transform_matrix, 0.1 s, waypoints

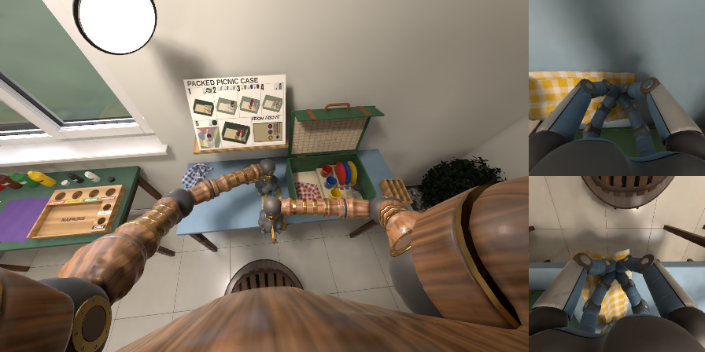R 388 -80 31, 0 1 -100, 73 68 0, 3, tips 0 -13 174, 9 -2 172, -4 10 172, -12 0 173. L 604 -87 31, 5 0 -100, 73 68 4, 2, tips 0 12 174, 8 1 172, 1 -10 172, -13 1 174. Base. Camera 106 -11 1005, 53 -7 -84, -13 -99 0
right matrix: -0.680 0.733 0.000 0.388 0.733 0.680 0.006 -0.080 0.005 0.004 -1.000 0.031; gripper: 0.003; thumb: 0.000 -0.013 0.174; index: 0.009 -0.002 0.172; middle: -0.004 0.010 0.172; ring: -0.012 0.000 0.173
left matrix: -0.681 0.730 0.050 0.604 0.731 0.682 0.000 -0.087 -0.035 0.036 -0.999 0.031; gripper: 0.002; thumb: 0.000 0.012 0.174; index: 0.008 0.001 0.172; middle: 0.001 -0.010 0.172; ring: -0.013 0.001 0.174
base: 0.000 0.000 0.000

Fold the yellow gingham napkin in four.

right matrix: -0.686 0.728 0.001 0.386 0.728 0.686 0.006 -0.076 0.003 0.005 -1.000 0.029; gripper: 0.000; thumb: 0.000 0.008 0.159; index: -0.019 0.000 0.150; middle: 0.000 -0.018 0.150; ring: 0.019 0.000 0.150
left matrix: -0.679 0.732 0.059 0.605 0.733 0.680 0.000 -0.083 -0.040 0.043 -0.998 0.030; gripper: 0.000; thumb: 0.000 -0.008 0.160; index: -0.019 0.000 0.150; middle: 0.000 0.017 0.150; ring: 0.019 0.000 0.150
